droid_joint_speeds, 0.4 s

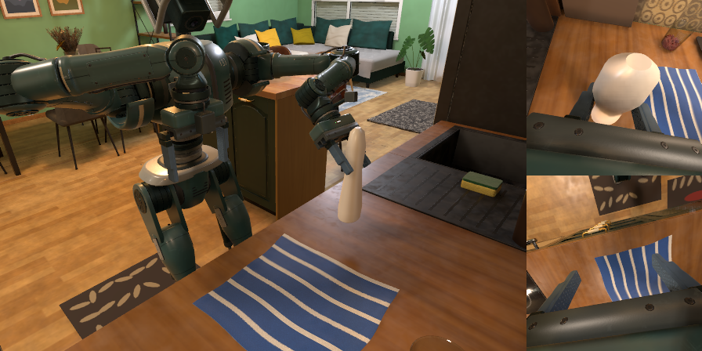R joints 120 56 -102 109 -70 97 -127, 411 -250 254, 0 0 -100, 0 100 0, 110. L joints 95 32 -96 108 -135 70 -103, 574 69 192, 75 -11 -65, -15 -99 -1, 50. Torso joints 430. Camera 968 -625 566, -63 63 -46, 71 70 -2

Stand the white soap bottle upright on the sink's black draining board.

[0.00, 0.00, 0.00, 0.00, 0.00, 0.00, 0.00, 0.00, 0.03, 0.57, 0.00, 0.17, 0.05, -0.07, -0.15, 0.60, 0.000]
